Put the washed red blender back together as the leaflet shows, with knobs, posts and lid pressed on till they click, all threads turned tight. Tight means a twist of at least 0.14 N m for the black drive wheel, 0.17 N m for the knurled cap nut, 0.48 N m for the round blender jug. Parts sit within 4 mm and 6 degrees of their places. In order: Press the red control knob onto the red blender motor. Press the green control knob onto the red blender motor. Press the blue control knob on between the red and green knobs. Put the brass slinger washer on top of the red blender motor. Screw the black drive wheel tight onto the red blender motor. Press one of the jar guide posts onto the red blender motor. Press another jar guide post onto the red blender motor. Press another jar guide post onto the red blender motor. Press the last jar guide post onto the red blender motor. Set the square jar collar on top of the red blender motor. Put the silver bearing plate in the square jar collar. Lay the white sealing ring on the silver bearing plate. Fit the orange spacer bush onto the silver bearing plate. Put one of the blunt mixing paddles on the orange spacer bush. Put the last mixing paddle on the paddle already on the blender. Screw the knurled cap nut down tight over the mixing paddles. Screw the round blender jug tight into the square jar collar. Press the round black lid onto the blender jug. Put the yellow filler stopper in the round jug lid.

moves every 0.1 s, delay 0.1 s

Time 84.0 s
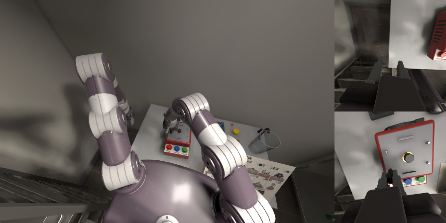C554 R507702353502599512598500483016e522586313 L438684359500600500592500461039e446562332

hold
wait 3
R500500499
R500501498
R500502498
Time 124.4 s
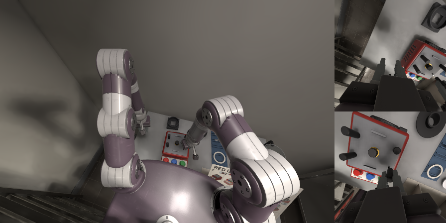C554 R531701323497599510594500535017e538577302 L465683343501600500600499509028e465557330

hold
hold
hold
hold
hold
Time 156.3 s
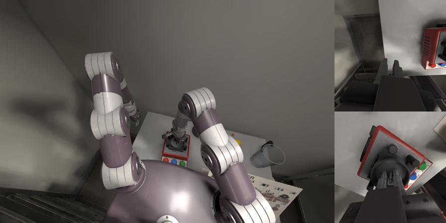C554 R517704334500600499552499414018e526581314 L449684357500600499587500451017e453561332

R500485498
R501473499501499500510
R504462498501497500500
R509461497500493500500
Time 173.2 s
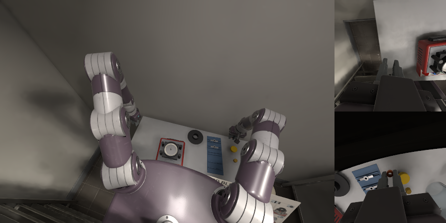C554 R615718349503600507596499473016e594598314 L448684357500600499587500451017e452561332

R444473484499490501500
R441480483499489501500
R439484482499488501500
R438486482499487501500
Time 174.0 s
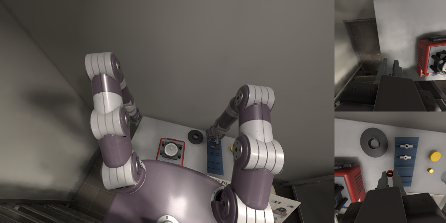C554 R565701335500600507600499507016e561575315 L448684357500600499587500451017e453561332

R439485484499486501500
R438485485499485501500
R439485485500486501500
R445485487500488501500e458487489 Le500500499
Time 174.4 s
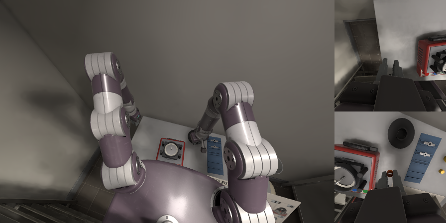C554 R539695328499600507596499528016e540569310 L449684357500600499587500451017e453561332

R451487489499490501500
R454489490499491501500
R452492488500491501500
R455497489500491500500
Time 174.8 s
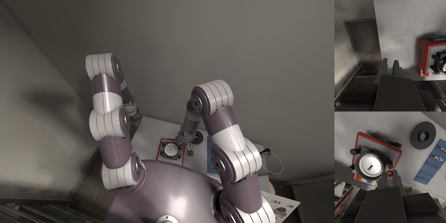C554 R519691322497600506591500542016e525566305 L449684357500600499587500451017e453562332

R469505493500493500500
R484509497500495499500
R494506499
hold
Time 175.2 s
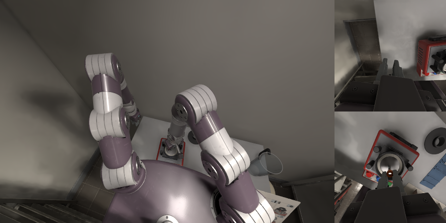C554 R508694320496600505586500551016e519569303 L449684357500600500587500451017e454562332

hold
hold
R500499498
R500499498500500500500
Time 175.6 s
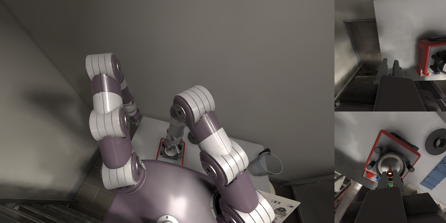C554 R507694320496600505586500550016e518569303 L449684357500600500587500451017e453562332

R501501499
R501502499
R501503499
R501503499
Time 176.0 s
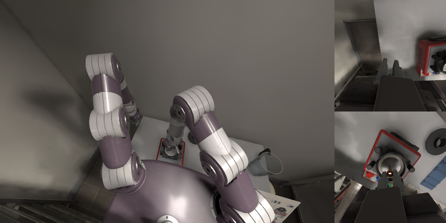C554 R507695320496600505586500550016e518570304 L449684357500600499587500451017e453562332

R501503499
R501504499
R501504499
R501505498
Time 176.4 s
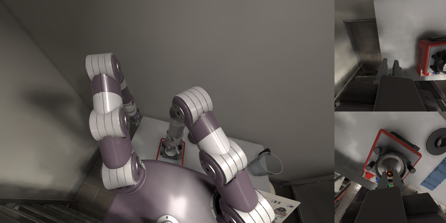C554 R508697320497600505586500551016e518572305 L449684357500600500587500451017e453562332

R500498499
hold
hold
hold
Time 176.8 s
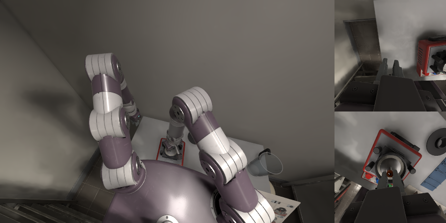C554 R508696320496600505586500551016e518571304 L449684357500600500587500451017e453562332

R501499499
hold
R501497499
R501493499
R502492499
hold
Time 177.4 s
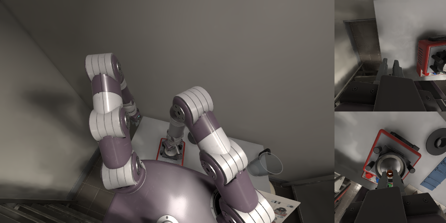C554 R508695320496600506586500551016e519569304 L449684357500600499587500451017e453562332

R501498499
hold
hold
R500501498
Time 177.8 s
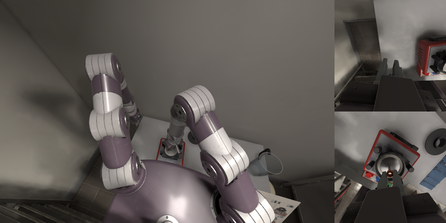C554 R508694320496600505586500551016e519569303 L449684357500600499587500451017e453562332

R500503498
R500504498
R500503499
R500501499
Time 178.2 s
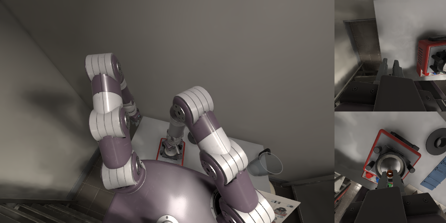C554 R508696320496600505586500551016e518571304 L449684357500600500587500451017e453562332

hold
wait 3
R502499498
hold
hold
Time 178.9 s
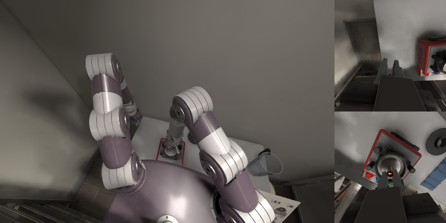C554 R508696320496600505586500551016e518571304 L449684357500600500587500451017e453562332

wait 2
R500500500
R500501500
R500503499
R501504498
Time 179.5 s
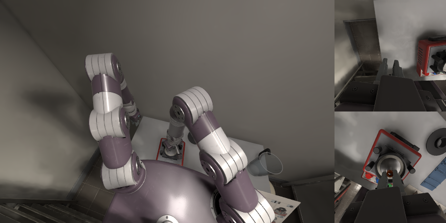C554 R508697320496600505586500551016e518571305 L449684357500600500587500451017e453562332

R501504499
R501504499
R501505498
R500505498
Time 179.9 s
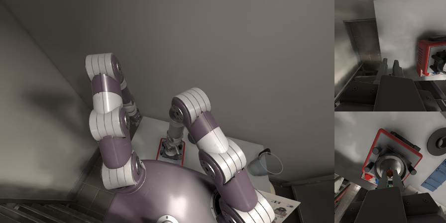C554 R508699320497600505586500551016e517574306 L449684357500600500587500451017e453562332

R500504499
R501504499
R501504499
R501504499
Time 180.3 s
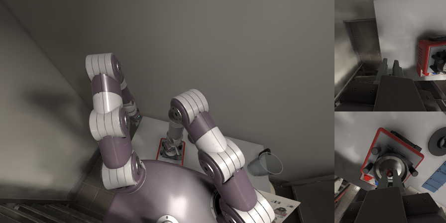C554 R508701320497600505586500551016e517576306 L449684357500600500587500451017e453562332

R501505499
R501505499
R501504499
R501504499
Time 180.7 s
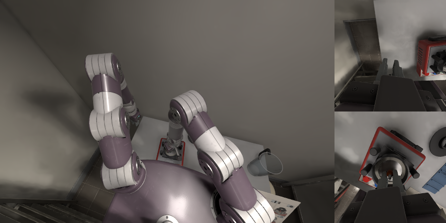C554 R508703320496600505586500551016e516578307 L449684357500600500587500451017e453562332

R501505498
R500505498
R500504499
R501504499
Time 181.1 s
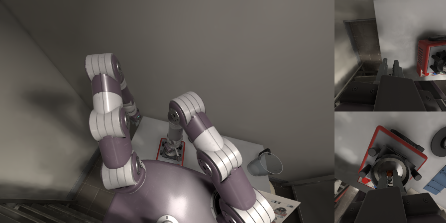C554 R508706320497600505586500551016e516580308 L449684357500600500587500451017e453562332

R501499499
hold
hold
hold
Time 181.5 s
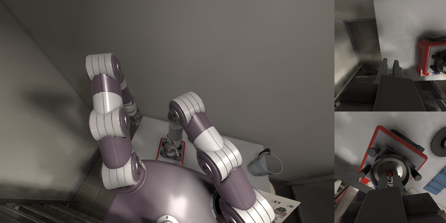C554 R508706320496600505586500551016e516580308 L449684357500600499587500451017e453562332

hold
hold
R500499498500500500510
hold
hold
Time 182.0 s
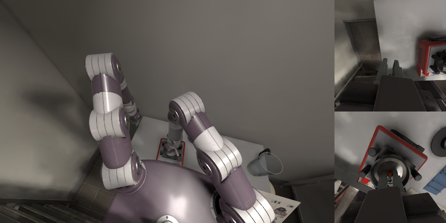C554 R508706320497600505586500551026e515580308 L449684357500600500587500451017e453562332

hold
R501499499
R501490499
R501478499500499500510
R502465499500496500500
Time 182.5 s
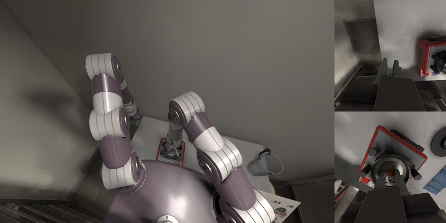C554 R508703320496600505586500551027e517576306 L449684357500600499587500451017e453562332

R503456499500493499500
R512464501499491499500
R522480504499490499500
R536501507499489499500
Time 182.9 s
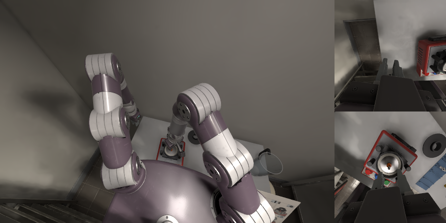C554 R511687321497600505580500560036e524563302 L449684357500600500587500451017e454562332

R547518509499488499500
R553527510499487499500
R555529510500486500500
R556530507500486500500
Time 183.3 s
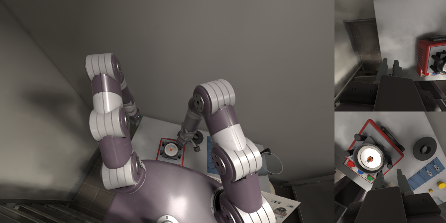C554 R530695326498600502567500574036e538571311 L449684357500600499587500451017e453562332

R556530506500486500500e546531510 Le500500501
R555530506500486500500e545530512
R555530508500486499500e544530514 Le500501501
R554530510500486498500e543530514
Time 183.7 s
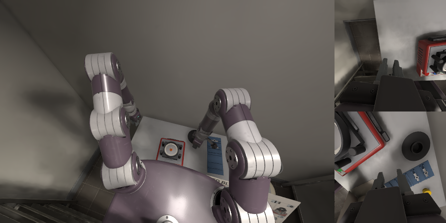C554 R553707331497600500550501587036e558584316 L449684357500600500587500451017e453561332

R554530509501487498500e543529511
R554529508501487498500e542531507
R554529508500488498500e540533502 Le501501500
R548530507500489498500
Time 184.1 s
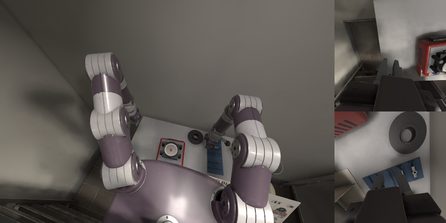C554 R576720335498600500531501595036e576597319 L448684357500600500587500451017e453561332

R540531507501490499500
R526528504501493499500
R512521502501496498500
R503511500
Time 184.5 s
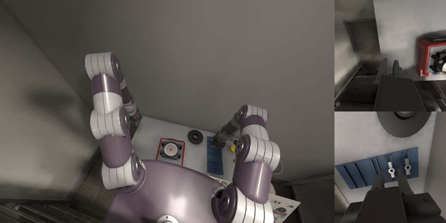C554 R590733338499600499519501598036e583610318 L448684357500600500587500451017e452561332

R500504499500499499500
hold
hold
hold
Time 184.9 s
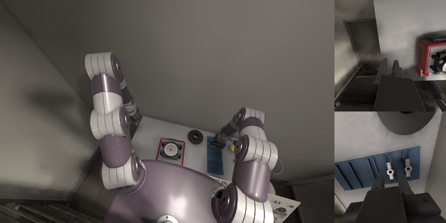C554 R591735338500600499518501598036e584611319 L448684357500600500587500451017e453561332

hold
hold
R499499499
hold
hold
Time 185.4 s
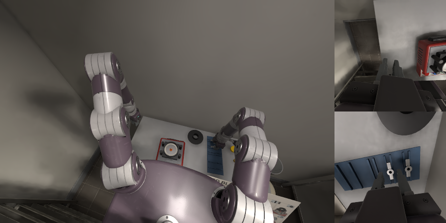C554 R591735338500600500518500598036e583611319 L448684357500600500587500451017e453561332

R500505499
R500510499
R499511499
R499509499
